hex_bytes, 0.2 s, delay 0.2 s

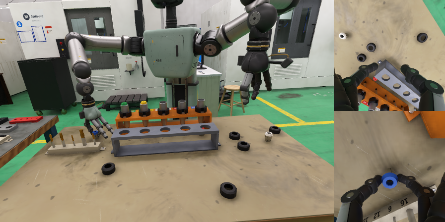R -387 416 807, 1 100 0, 88 -1 -47, 27, tips 0 -22 145, 23 103 129, 0 22 147, -23 102 129. L 269 185 569, -1 100 1, -72 0 -69, 44, tips 0 32 145, 23 -103 129, 0 -30 147, -23 -99 132. Base. Camera 450, -2 36 93, 100 5 0

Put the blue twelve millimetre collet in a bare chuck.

80B81E724800800800EC480080F7F78007E081C8007F47F68007D2826800800800800800800A75800800800800800800800800800800800800800800800
